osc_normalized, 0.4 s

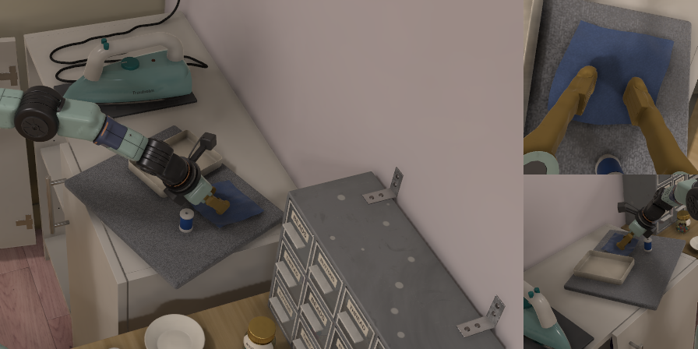R 550 -193 42, 62 9 -78, 15 -99 0, 30. Camera -65 -1219 1233, 42 60 -68, 87 -49 11

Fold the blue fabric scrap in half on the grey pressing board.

[0.001, 0.001, -0.056, 0.000, 0.000, 0.000, 0.40]
